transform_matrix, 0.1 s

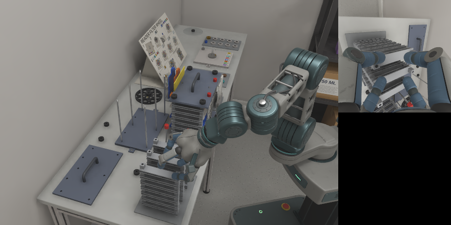R 652 99 253, 49 -31 -81, 14 -90 42, 54, tips 0 -37 158, 36 0 158, 0 36 158, -37 0 158. Base. Camera 804 726 951, -17 -77 -62, -98 21 1
matrix: 0.860 0.139 0.491 0.652 0.320 -0.896 -0.308 0.099 0.397 0.422 -0.815 0.253; gripper: 0.054; thumb: 0.000 -0.037 0.158; index: 0.036 0.000 0.158; middle: 0.000 0.036 0.158; ring: -0.037 0.000 0.158
base: 0.000 0.000 0.000

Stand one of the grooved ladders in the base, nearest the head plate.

matrix: 0.856 0.127 0.502 0.652 0.310 -0.902 -0.301 0.099 0.414 0.414 -0.811 0.247; index: 0.037 0.000 0.158; middle: 0.000 0.037 0.158
